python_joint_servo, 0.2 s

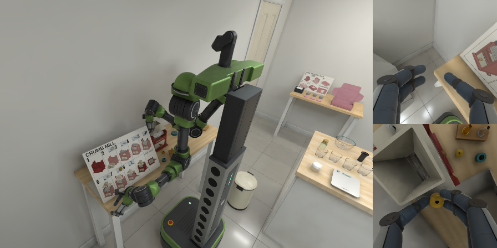R joints -50 23 103 -41 -108 -125, 457 118 173, 0 0 -100, -90 43 0, 19, tips 0 -18 144, 12 17 146, -12 21 147. L joints 101 -11 113 56 -107 41, 170 592 46, 41 50 -77, 78 -63 0, 32, tips 0 25 145, 12 -24 146, -12 -24 147. Torso joints 712. Base. Camera -421 886 981, 49 -69 -53, -76 -64 11
right.servo_j([-0.868, 0.408, 1.793, -0.715, -1.889, -2.173])
right.gripper.move(0.019)
right.move_thumb(0.000, -0.018, 0.144)
right.move_index(0.012, 0.017, 0.146)
right.move_middle(-0.012, 0.021, 0.147)
left.servo_j([1.754, -0.188, 1.980, 0.978, -1.871, 0.713])
left.gripper.move(0.032)
left.move_thumb(0.000, 0.025, 0.145)
left.move_index(0.012, -0.024, 0.146)
left.move_middle(-0.012, -0.024, 0.147)
torso.move(0.712)
base.move(0.000, 0.000, 0.000)

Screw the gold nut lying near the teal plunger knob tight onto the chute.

right.servo_j([-0.869, 0.410, 1.791, -0.715, -1.888, -2.170])
right.gripper.move(0.020)
right.move_index(0.012, 0.016, 0.145)
left.move_index(0.012, -0.025, 0.146)
